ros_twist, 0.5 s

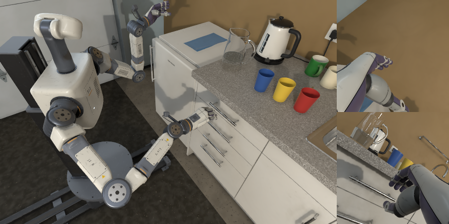R 668 -55 94, 61 44 -66, 58 33 75, 36, tips 15 22 125, 21 72 126, 4 72 125, -12 72 122, -28 74 109. L 474 484 405, 98 8 17, 11 -98 -16, 96, tips 15 12 123, 21 -106 124, 4 -106 125, -13 -107 122, -28 -104 102. Base. Camera 478 -733 830, 0 70 -72, 100 1 1

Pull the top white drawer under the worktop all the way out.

right_twist: {linear: {x: 0.004, y: 0.001, z: -0.004}, angular: {x: -0.07, y: -0.03, z: 0.01}}
right_gripper: {position: 0.035}
right_thumb: {thumb_x: 0.000, thumb_y: 0.000, thumb_z: 0.000}
right_index: {index_x: 0.000, index_y: 0.000, index_z: 0.000}
right_middle: {middle_x: 0.000, middle_y: 0.000, middle_z: 0.000}
right_ring: {ring_x: 0.000, ring_y: 0.000, ring_z: 0.000}
right_little: {little_x: 0.000, little_y: 0.000, little_z: 0.000}
left_twist: {linear: {x: 0.000, y: 0.000, z: 0.000}, angular: {x: 0.00, y: 0.00, z: 0.00}}
left_gripper: {position: 0.096}
left_thumb: {thumb_x: 0.000, thumb_y: 0.000, thumb_z: 0.000}
left_index: {index_x: 0.000, index_y: 0.000, index_z: 0.000}
left_middle: {middle_x: 0.000, middle_y: 0.000, middle_z: 0.000}
left_ring: {ring_x: 0.000, ring_y: 0.000, ring_z: 0.000}
left_little: {little_x: 0.000, little_y: 0.000, little_z: 0.000}
cmd_vel: {linear: {x: 0.000, y: 0.000}, angular: {z: 0.000}}
